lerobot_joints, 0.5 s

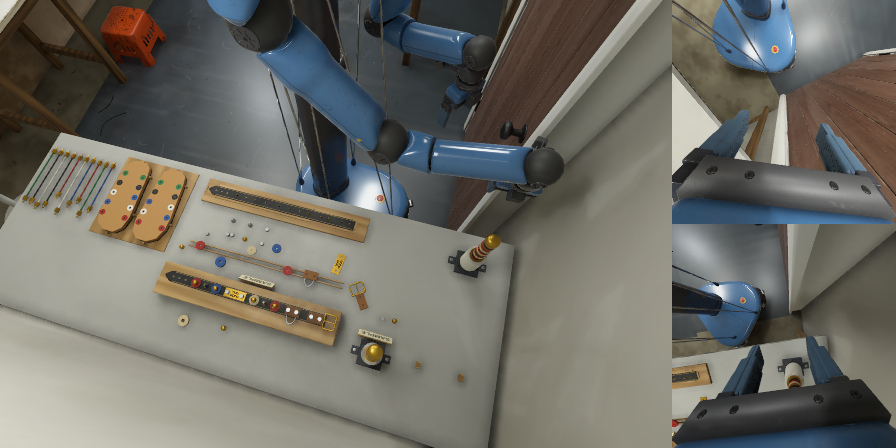R joints -35 36 70 16 -107 91, 504 148 1062, -16 20 -97, 79 62 0, 60. L joints 8 -30 142 0 -112 -8, 236 238 1025, 0 0 -100, 0 100 0, 94. Torso joints 831. Base. Camera 607 -420 1953, -30 18 -94, 59 80 -4
{"right_j1.pos": -34.7, "right_j2.pos": 36.3, "right_j3.pos": 70.0, "right_j4.pos": 15.5, "right_j5.pos": -106.6, "right_j6.pos": 91.1, "right_grip.pos": 64, "left_j1.pos": 8.4, "left_j2.pos": -30.2, "left_j3.pos": 142.2, "left_j4.pos": 0.2, "left_j5.pos": -112.1, "left_j6.pos": -8.3, "left_grip.pos": 100, "t1.pos": 831.1, "forward.pos": 0.0, "left.pos": 0.0, "turn_left.pos": 0.0}

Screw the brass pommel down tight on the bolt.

{"done": true}
